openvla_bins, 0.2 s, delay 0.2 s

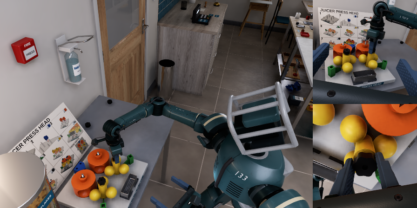R -201 267 1170, -2 77 63, -41 -59 70, 34. L 29 312 860, -76 -37 53, 64 -39 66, 110. Base. Camera 1078, 4 -78 -62

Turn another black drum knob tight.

128 128 128 126 193 182 0 128 128 128 128 128 128 255 128 128 128
